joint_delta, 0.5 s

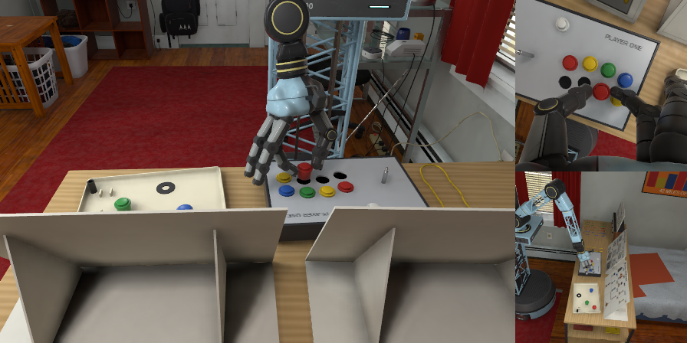R joints 15 41 1 120 75 14 -18, 679 -79 94, 30 18 -94, 38 -92 -5, 29, tips 0 -27 176, 30 111 168, 0 26 178, -30 110 168. Torso joints 584. Camera 1319 -152 537, -81 -3 -59, -4 100 0

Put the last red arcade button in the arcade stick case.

R528518535499539474449485t500502499i500500500m500496499r500500500
